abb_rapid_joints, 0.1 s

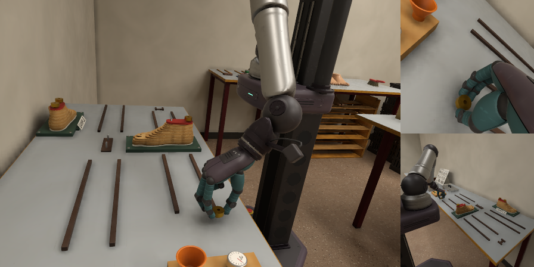R joints -54 61 20 83 102 -49 -58, 376 493 28, -1 0 -100, 100 2 -1, 18, tips 15 30 124, 24 63 126, 6 62 125, -10 42 56, -22 41 51. Torso joints 696. Base. Camera 561 948 378, -25 -90 -35, -97 23 10
MoveAbsJ [-53.7,60.8,19.6,83.2,101.5,-49.1,-58.4], vmax, fine, tool0;
g_MoveTo 18.0;
Set_thumb [15.1,29.7,124.3];
Set_index [23.7,63.1,125.7];
Set_middle [6.2,62.1,125.4];
Set_ring [-9.9,41.7,56.3];
Set_little [-21.9,41.5,51.3];
Set_torso [696.2];
Set_base [0.0,0.0,0.0];

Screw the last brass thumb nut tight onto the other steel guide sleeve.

MoveAbsJ [-48.1,49.3,19.6,96.2,94.8,-39.0,-64.6], vmax, fine, tool0;
g_MoveTo 3.1;
Set_thumb [16.1,45.2,119.5];
Set_index [22.7,54.0,122.7];
Set_middle [5.9,55.2,122.6];
Set_ring [-9.9,41.9,55.9];
Set_little [-21.5,41.5,51.2];
